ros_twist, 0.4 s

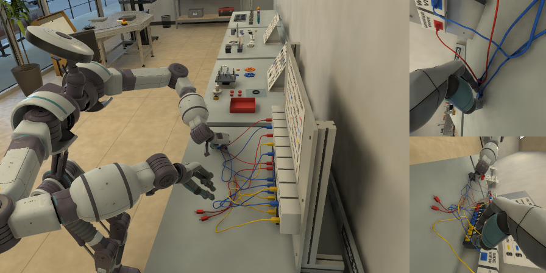R 687 -293 1079, 64 4 -77, 1 100 6, 9, tips 21 37 153, 23 79 155, 9 54 93. L 642 338 869, -24 60 -76, -90 -43 -6, 8, tips 20 -38 153, 23 -78 155, 8 -55 93. Base. Camera 837 -1181 1830, -15 85 -50, 99 14 -6

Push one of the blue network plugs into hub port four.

right_twist: {linear: {x: 0.000, y: 0.000, z: 0.000}, angular: {x: 0.00, y: 0.00, z: 0.00}}
right_gripper: {position: 0.009}
right_thumb: {thumb_x: 0.000, thumb_y: 0.000, thumb_z: 0.000}
right_index: {index_x: 0.000, index_y: 0.000, index_z: 0.000}
right_middle: {middle_x: 0.000, middle_y: 0.000, middle_z: 0.000}
left_twist: {linear: {x: 0.000, y: 0.000, z: 0.000}, angular: {x: 0.00, y: 0.00, z: 0.00}}
left_gripper: {position: 0.000}
left_thumb: {thumb_x: 0.000, thumb_y: -0.018, thumb_z: -0.002}
left_index: {index_x: 0.004, index_y: 0.020, index_z: 0.001}
left_middle: {middle_x: 0.000, middle_y: 0.000, middle_z: 0.000}
cmd_vel: {linear: {x: 0.000, y: 0.000}, angular: {z: 0.000}}
